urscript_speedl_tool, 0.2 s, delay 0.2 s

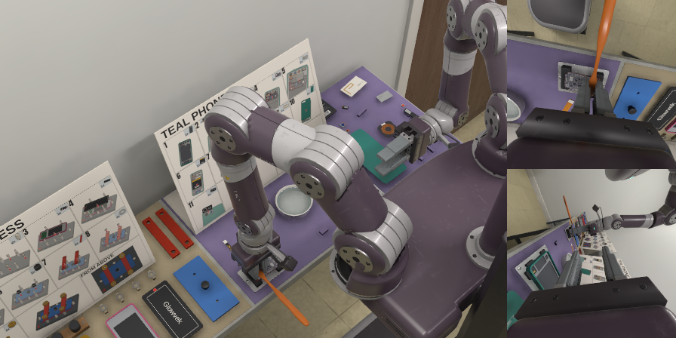R 238 1266 929, -77 1 -64, -1 -100 0, 40. L -48 1365 722, -1 100 1, -77 0 -63, 12. Base. Camera 1401, -3 81 59, 100 4 0

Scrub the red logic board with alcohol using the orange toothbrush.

speedl(in_tool([0.000, 0.000, 0.000, 0.00, 0.00, 0.00]), a=5) # right
rq_move(147) # right
speedl(in_tool([0.013, 0.009, 0.000, 0.00, 0.00, 0.00]), a=5) # left
rq_move(255) # left
set_base([0.000, 0.000, 0.00])
